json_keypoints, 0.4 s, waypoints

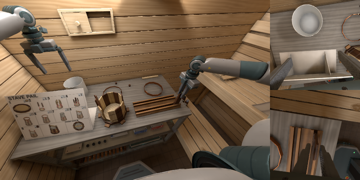R 497 -470 999, 0 0 -100, -100 -1 0, 26. L 723 333 1199, 0 0 -100, 0 -100 0, 128. Base. Camera 135 -21 1507, 69 -17 -71, -24 -97 0
{"right": {"points": [497.4, -470.4, 1119.5, 520.1, -469.7, 999.4, 474.4, -470.0, 999.5]}, "left": {"points": [723.0, 332.8, 1318.9, 722.8, 258.9, 1198.8, 722.7, 406.9, 1199.0]}, "base": [0.0, 0.0, 0.000]}

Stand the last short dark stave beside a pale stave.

{"right": {"points": [496.9, -470.1, 1123.5, 507.2, -469.8, 1003.5, 487.2, -469.9, 1003.4]}, "left": {"points": [722.5, 333.0, 1318.7, 722.5, 259.0, 1198.6, 722.4, 407.0, 1198.7]}, "base": [-0.2, 0.2, 0.000]}
